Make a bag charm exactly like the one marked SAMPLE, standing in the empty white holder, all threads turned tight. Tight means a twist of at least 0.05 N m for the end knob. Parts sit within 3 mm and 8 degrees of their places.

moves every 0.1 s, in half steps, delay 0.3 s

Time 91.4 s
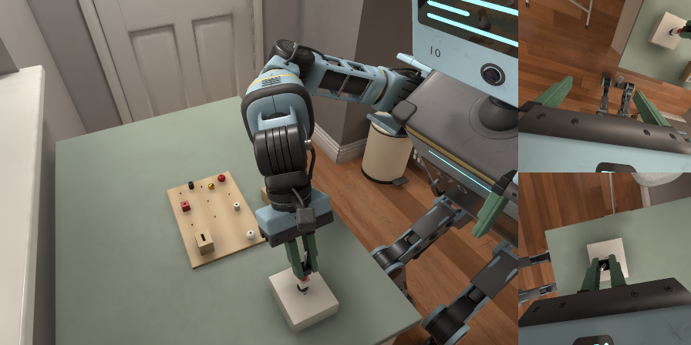C542 R511628329518591462410500457017e509583425 L570587302500600500451500587110e625570263

R500500500
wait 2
R496496511
R488492525
R474488547
R461492565
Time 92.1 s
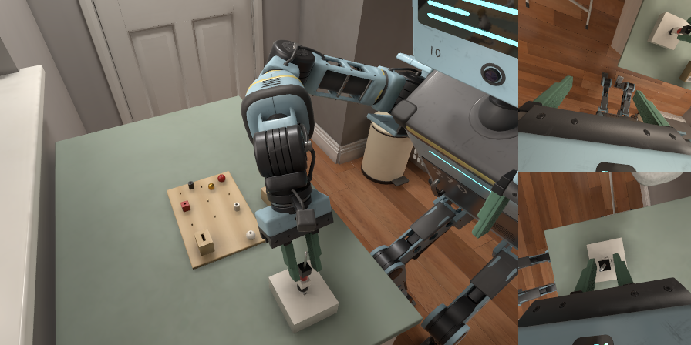C542 R511628329518591462410500457031e509583425 L570587302500600500451500587110e625570263

R451504576
R446520577e492514569
R444530572
R446532568500502500500
R452534562
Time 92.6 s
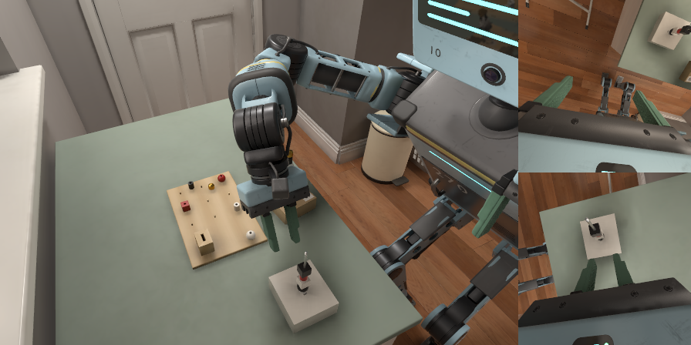C542 R502628345518591462410500457031e507585438 L570587302500600500451500587110e625570263

R456534555
R468534542
R477530529
R488522514
R495514504
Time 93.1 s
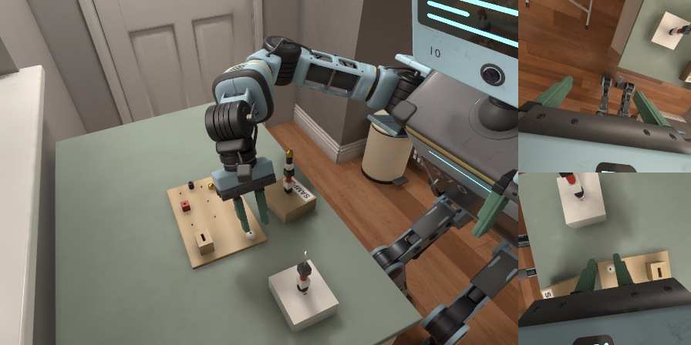C542 R489637361518591462409500458031e505591453 L570587303500600500451500587110e625570263

hold
hold
hold
R501510498
R501522498
